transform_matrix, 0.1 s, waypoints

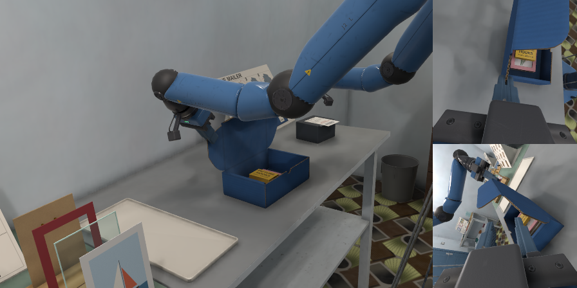R 578 -186 216, 8 97 -23, 63 -23 -74, 36. L 629 147 194, -3 -61 -79, -100 6 0, 2. Base. Camera -58 918 535, 62 -71 -33, -77 -63 -8
right matrix: 0.775 0.626 0.085 0.578 0.082 -0.233 0.969 -0.186 0.626 -0.744 -0.232 0.216; gripper: 0.036
left matrix: -0.045 -0.998 -0.034 0.629 -0.788 0.057 -0.613 0.147 0.614 -0.001 -0.789 0.194; gripper: 0.002
base: 0.000 0.000 0.000

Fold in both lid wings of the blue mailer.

right matrix: 0.627 0.778 0.038 0.586 0.305 -0.290 0.907 -0.188 0.717 -0.557 -0.419 0.222
left matrix: -0.040 -0.999 -0.037 0.630 -0.785 0.054 -0.618 0.147 0.619 0.004 -0.786 0.194; gripper: 0.000
